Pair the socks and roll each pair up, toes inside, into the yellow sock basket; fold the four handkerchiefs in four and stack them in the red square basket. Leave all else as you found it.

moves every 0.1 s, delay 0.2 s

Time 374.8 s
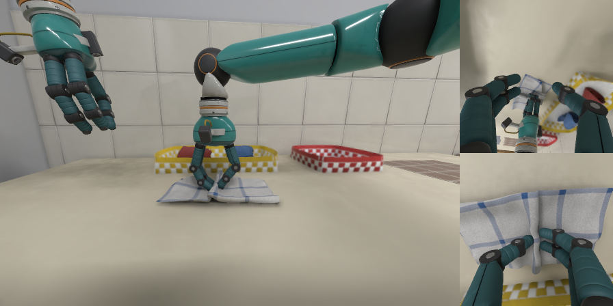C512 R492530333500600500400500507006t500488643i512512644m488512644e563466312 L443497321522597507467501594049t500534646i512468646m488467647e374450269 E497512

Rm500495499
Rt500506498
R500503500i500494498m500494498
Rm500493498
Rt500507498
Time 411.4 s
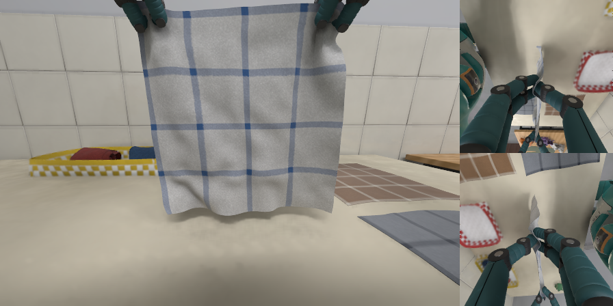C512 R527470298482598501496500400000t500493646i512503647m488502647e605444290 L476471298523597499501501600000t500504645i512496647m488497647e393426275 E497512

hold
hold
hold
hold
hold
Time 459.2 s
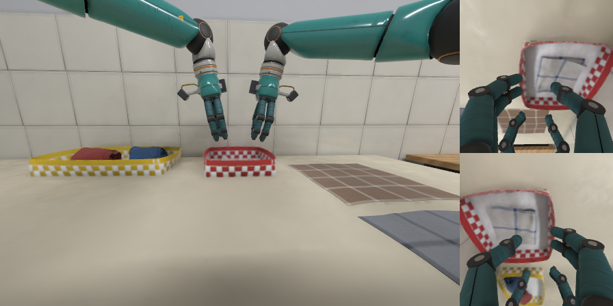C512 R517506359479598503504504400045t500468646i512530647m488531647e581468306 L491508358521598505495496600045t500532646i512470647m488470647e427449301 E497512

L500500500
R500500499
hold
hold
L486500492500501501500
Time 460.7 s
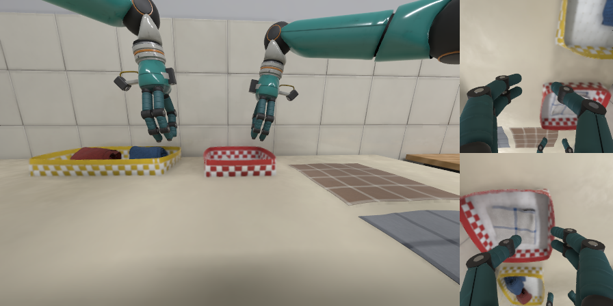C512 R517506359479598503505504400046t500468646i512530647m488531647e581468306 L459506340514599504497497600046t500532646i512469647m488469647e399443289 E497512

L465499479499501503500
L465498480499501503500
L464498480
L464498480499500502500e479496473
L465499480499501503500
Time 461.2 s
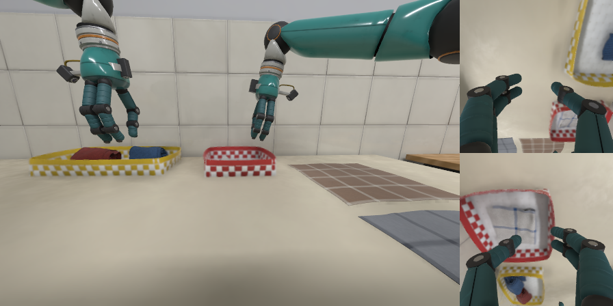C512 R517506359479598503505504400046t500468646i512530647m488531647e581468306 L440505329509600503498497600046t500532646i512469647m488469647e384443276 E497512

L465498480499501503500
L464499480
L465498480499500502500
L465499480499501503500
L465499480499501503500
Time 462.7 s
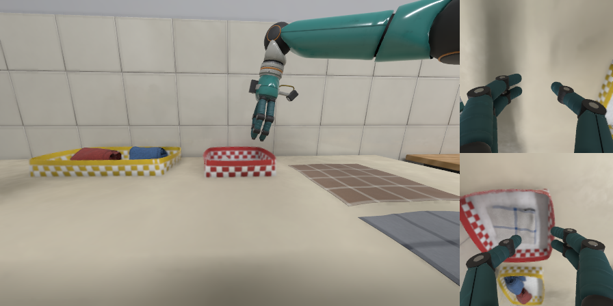C512 R520511363479598503505504400046t500468646i512530647m488531647e583473311 L386510298500600500501500600046t500532646i512469647m488469647e364451228 E497512

L467504474
L467504474500501501500
L466504474e505506472
L466503474e505508475
L467503474e506506477
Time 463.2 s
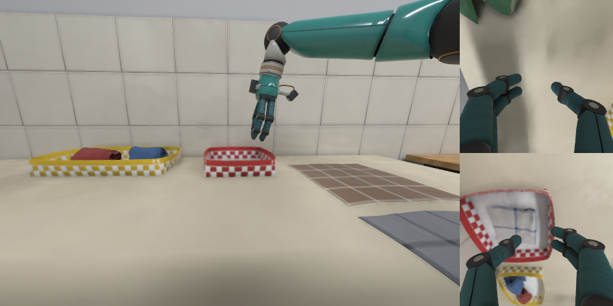C512 R517506359479598503505504400046t500468646i512530647m488531647e581468306 L366507279500600500502500600046t500532646i512469647m488469647e363450207 E497512

L466504474500501500500e506505480
L466504474
L467503475
L467504475
L467504475e504504489
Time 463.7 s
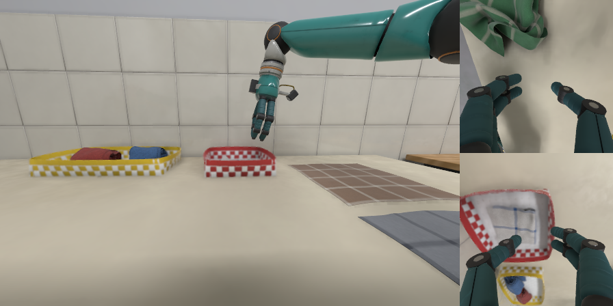C512 R517506359479598503505504400046t500468646i512530647m488531647e581468306 L347509265500600500503500600046t500532646i512469647m488469647e366453194 E497512

L466504474e504506489
L466503474500501501500
L468503476
L481502485
L494501495
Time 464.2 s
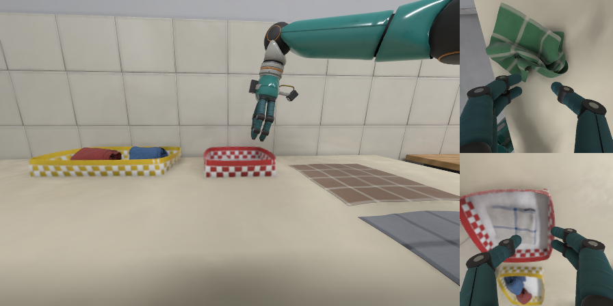C512 R517506359479598503505504400046t500468646i512530647m488531647e581468306 L330511251500600500504500600046t500532646i512469647m488469647e368455188 E497512

hold
hold
hold
L500500502500504500500t500499500i500501500
L500501503500509500500m500502499
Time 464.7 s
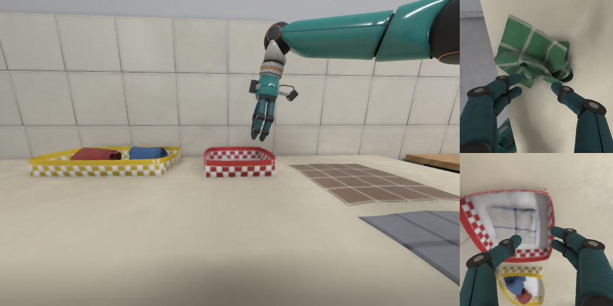C512 R517506359479598503505504400046t500468646i512530647m488531647e581468306 L326511249500600500504500600046t500532646i512469647m488469647e369454187 E497512

L501501503500511500500m500501500
L501501503500512500500t500499500i500501500m500501500e498502503
L502501504500514500500t500499500i500501500
L502501505500516500500m500501500
L502502505500517500500t500498500i500501500
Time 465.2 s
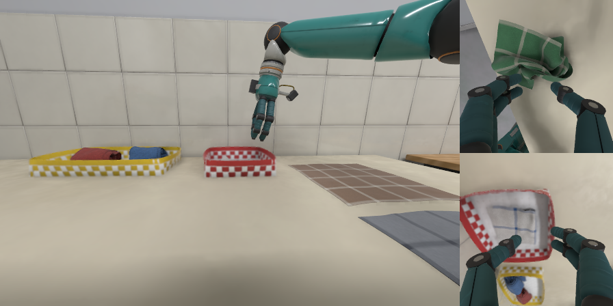C512 R517506359479598503505504400046t500468646i512530647m488531647e581468306 L327512250500600500522500598044t500531646i512470647m488470647e368455188 E497512

L501502505500517500500e498504503
L501502505500518500500t500495499i500504499m500504499e498505503
L501501505500518500500t500499500i500502500m500501500
L502501504500515500500
L501501504500512500500t500501500m500500501
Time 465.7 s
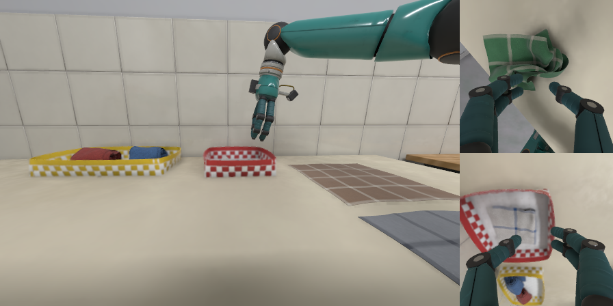C512 R517506359479598503505504400046t500468646i512530647m488531647e581468306 L328513253500600500552500586039t500528645i512472647m488473647e367456190 E497512

L501501503500510500500m500501500
L501501503500510500500m500501500
L501501503500510500500
L501501503500510500500t500499500i500501500m500501500
L501501503500510500500e499503501
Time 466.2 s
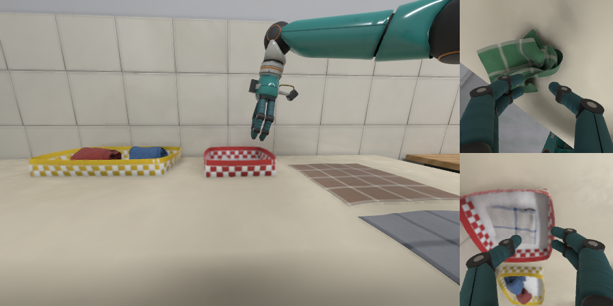C512 R517506359479598503505504400046t500468646i512530647m488531647e581468306 L328513255500600500569500572039t500528645i512473647m488473647e367455191 E497512

L501501503500511500500
L501501503500511500500
L501501502500510500500t500499500i500501500
L501500503500510500500
L501500503500510500500
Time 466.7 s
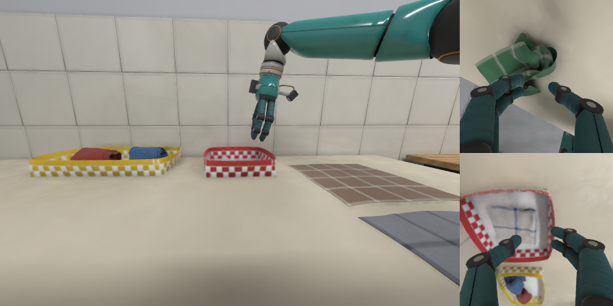C512 R520511364479598503505504400046t500468646i512530647m488531647e583473311 L331518261500600500582500558037t500528645i512473647m488474647e369460197 E497512

L501501503500510501500
L501501503500510501500m500501500e499503501
L501501503500510500500
L501501503501511499500i500501500
L501502504500514500500t500496499i500504499m500504499
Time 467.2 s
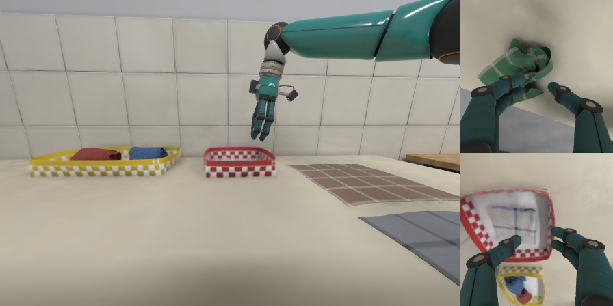C512 R520511363479598503505504400046t500468646i512530647m488531647e583473311 L332519262499600500591501541036t500527645i512474647m488474647e368461198 E497512

L501501505500517500500t500499500i500501500m500501500
L502501506500518500500t500497499i500503499m500503499
L502502505500518500500t500501500i500499500m500500501e499504502
L501502505500517500500t500497500i500503500m500503500
L501501505500516500500t500499501i500501500m500501500
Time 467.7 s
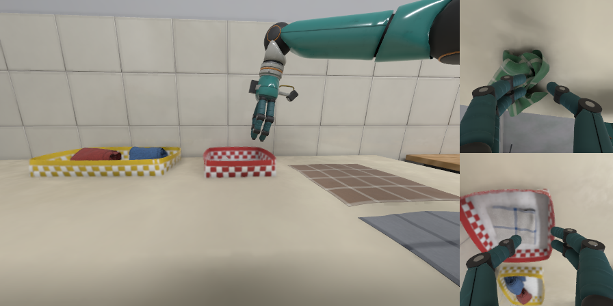C512 R520511363479598503505504400046t500468646i512530647m488531647e583473311 L333520265500600500599500514031t500525645i512476646m488477646e368460199 E497512

L501501504500515500500t500498500i500502500m500503499
L502501503500513500500t500501500i500499500m500501500
L501501503500511500500t500500501i500501500m500499500
L501501503500510500500t500500501m500499500
L500501502500506500500
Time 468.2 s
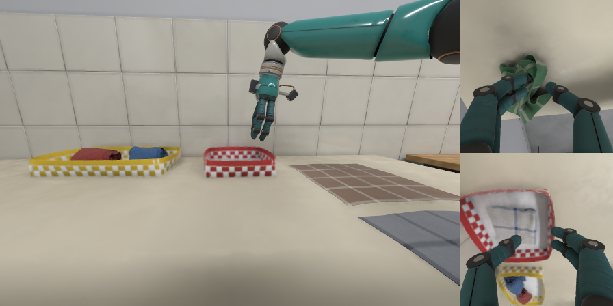C512 R517506359479598503505504400046t500468646i512530647m488531647e581468306 L331516263500600500599500486028t500523645i512478646m488479646e364456197 E497512

hold
Lt500500499
hold
Lt500498499
L501503500500501500500t500499500m500501500
L501506500500502500500t500498500i500502500m500502500
L501508501500502500500t500498500e500505499
L501508501501502500500i500502500m500503500
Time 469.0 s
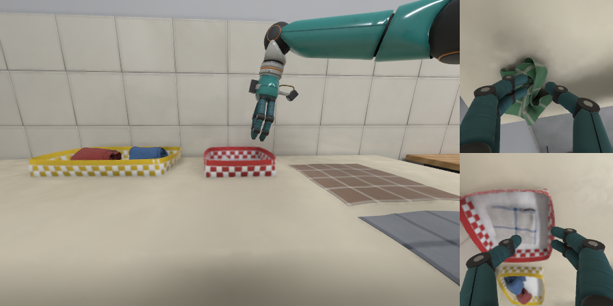C512 R517506359479598503505504400046t500468646i512530647m488531647e581468306 L331516263500600500598500478027t500522645i512479646m488478646e364456197 E497512

L501508501501502500500t500498500m500502500
L501508501500502500500t500493498i500505499m500505499
L501508501t500499500i500501500m500501500
L501509500t500495499i500505499m500505499
L501509500t500503502i500499501m500499501
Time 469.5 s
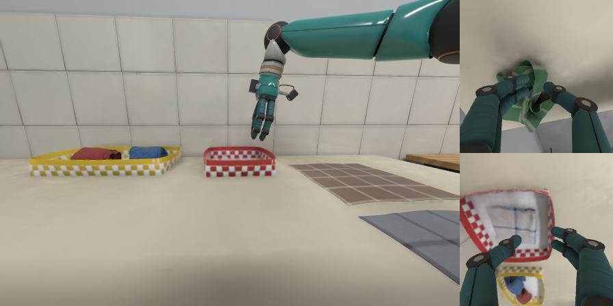C512 R517506359479598503505504400046t500468646i512530647m488531647e581468306 L331520264500600500597500474020t500519645i512481646m488482646e364457197 E497512

L500509500t500503501
L500509500
L501508500
Li500499500m500499500
L500502500
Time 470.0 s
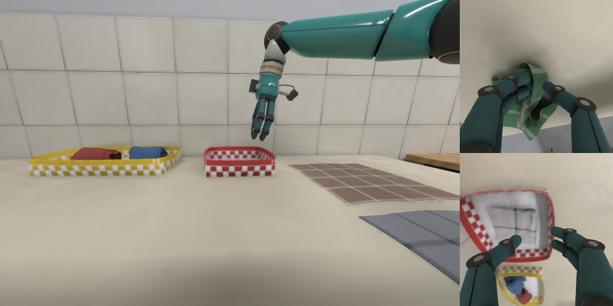C512 R517506359479598503505504400046t500468646i512530647m488531647e581468306 L332525264500600500597500474020t500519645i512482647m488482647e364457198 E497512

hold
L500500500t500495500i500505500m500505500
hold
Lt500495500i500505500m500505500
Lt500495500i500506500m500506500
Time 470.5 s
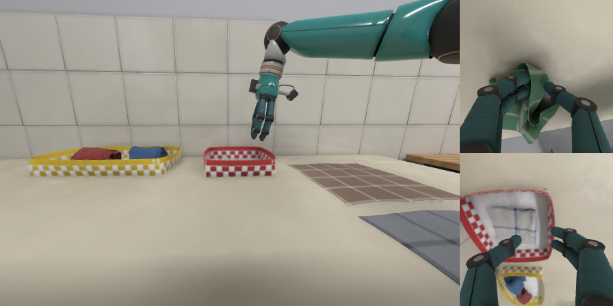C512 R517506359479598503505504400046t500468646i512530647m488531647e581468306 L332527264500600500597500474020t500519645i512482647m488482647e364457198 E497512

Lt500495500i500505500m500506500
Lt500495500i500506500m500506500
Lt500495500i500506500m500506500
Lt500495500i500506500m500506500
Lt500495500i500506500m500506500
